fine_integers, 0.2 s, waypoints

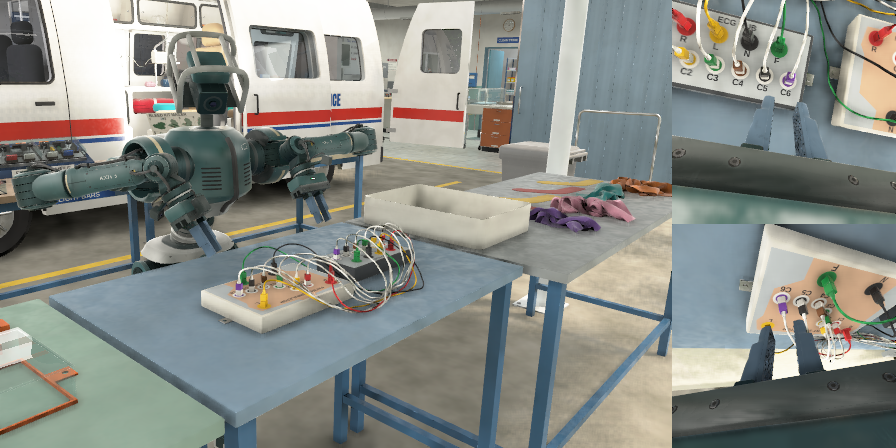R 453 -306 141, 47 27 -84, -49 87 1, 22. L 425 83 142, 55 0 -83, -1 -100 -1, 22. Base. Camera 1469 -1053 523, -64 73 -25, 75 66 2
45347,-30580,14134,-6566,24922,2021,2182,42481,8255,14196,-30011,202,-9047,2182,0,0,0

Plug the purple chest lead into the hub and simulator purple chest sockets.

42953,-32217,17476,-6711,25570,1902,4982,40208,9895,17540,-30330,197,-8000,4982,-10,-3,-2
